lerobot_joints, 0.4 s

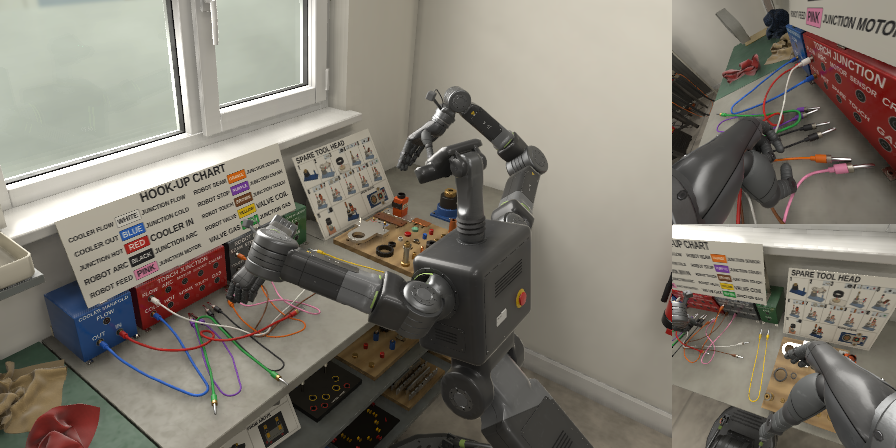R joints 143 72 -88 101 -58 95 -121, 396 -281 331, -27 55 -79, 94 -3 -34, 96, tips 15 -12 123, 21 106 124, 4 106 125, -13 107 122, -28 104 102. L joints 122 31 -122 92 -100 97 -25, 576 269 48, 22 2 -97, 7 -100 0, 8, tips 18 -31 106, 18 -64 107, 7 -44 74, -10 -40 66, -22 -39 60. Torso joints 169. Base. Camera -436 1108 974, 56 -68 -47, -77 -64 2
{"right_j1.pos": 143.4, "right_j2.pos": 71.7, "right_j3.pos": -88.1, "right_j4.pos": 101.0, "right_j5.pos": -58.1, "right_j6.pos": 95.3, "right_j7.pos": -121.1, "right_grip.pos": 100, "right_thumb_x.pos": 15.0, "right_thumb_y.pos": -12.0, "right_thumb_z.pos": 123.1, "right_index_x.pos": 21.1, "right_index_y.pos": 105.6, "right_index_z.pos": 124.2, "right_middle_x.pos": 4.0, "right_middle_y.pos": 106.3, "right_middle_z.pos": 125.3, "right_ring_x.pos": -12.5, "right_ring_y.pos": 106.7, "right_ring_z.pos": 121.6, "right_little_x.pos": -28.1, "right_little_y.pos": 104.4, "right_little_z.pos": 102.2, "left_j1.pos": 122.1, "left_j2.pos": 31.3, "left_j3.pos": -121.8, "left_j4.pos": 92.4, "left_j5.pos": -100.2, "left_j6.pos": 96.5, "left_j7.pos": -25.1, "left_grip.pos": 8, "left_thumb_x.pos": 17.8, "left_thumb_y.pos": -30.7, "left_thumb_z.pos": 106.1, "left_index_x.pos": 17.9, "left_index_y.pos": -64.0, "left_index_z.pos": 107.4, "left_middle_x.pos": 6.7, "left_middle_y.pos": -43.5, "left_middle_z.pos": 74.2, "left_ring_x.pos": -9.8, "left_ring_y.pos": -40.3, "left_ring_z.pos": 66.1, "left_little_x.pos": -21.7, "left_little_y.pos": -38.7, "left_little_z.pos": 59.9, "t1.pos": 168.5, "forward.pos": 0.0, "left.pos": 0.0, "turn_left.pos": 0.0}

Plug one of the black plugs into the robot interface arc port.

{"right_j1.pos": 143.5, "right_j2.pos": 71.7, "right_j3.pos": -88.0, "right_j4.pos": 101.0, "right_j5.pos": -58.0, "right_j6.pos": 95.3, "right_j7.pos": -121.1, "right_grip.pos": 100, "right_thumb_x.pos": 14.9, "right_thumb_y.pos": -12.0, "right_thumb_z.pos": 123.1, "right_index_x.pos": 21.1, "right_index_y.pos": 105.6, "right_index_z.pos": 124.3, "right_middle_x.pos": 3.9, "right_middle_y.pos": 106.3, "right_middle_z.pos": 125.3, "right_ring_x.pos": -12.6, "right_ring_y.pos": 106.7, "right_ring_z.pos": 121.6, "right_little_x.pos": -28.2, "right_little_y.pos": 104.3, "right_little_z.pos": 102.2, "left_j1.pos": 122.1, "left_j2.pos": 30.7, "left_j3.pos": -121.6, "left_j4.pos": 90.7, "left_j5.pos": -99.9, "left_j6.pos": 96.7, "left_j7.pos": -26.0, "left_grip.pos": 8, "left_thumb_x.pos": 17.8, "left_thumb_y.pos": -30.1, "left_thumb_z.pos": 106.3, "left_index_x.pos": 17.4, "left_index_y.pos": -64.3, "left_index_z.pos": 107.3, "left_middle_x.pos": 6.7, "left_middle_y.pos": -43.6, "left_middle_z.pos": 74.4, "left_ring_x.pos": -9.9, "left_ring_y.pos": -40.3, "left_ring_z.pos": 66.2, "left_little_x.pos": -21.5, "left_little_y.pos": -38.6, "left_little_z.pos": 59.9, "t1.pos": 168.5, "forward.pos": 0.0, "left.pos": 0.0, "turn_left.pos": 0.0}
